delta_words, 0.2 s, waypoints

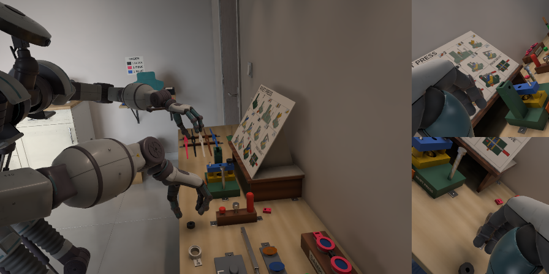R -85 513 822, 0 100 0, 94 0 35, 48, tips 21 24 153, 34 92 155, 9 92 155. L -87 403 1307, 39 87 -30, -69 49 53, 54, tips 22 -21 153, 34 -95 155, 9 -95 154. Base. Camera 580, -2 31 95, 100 6 0

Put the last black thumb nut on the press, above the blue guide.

R right 1 up 1 tipaway 0 close 1t500500499i500500499m500499500 L right 0 close 1t500500500i500500500 B500500500
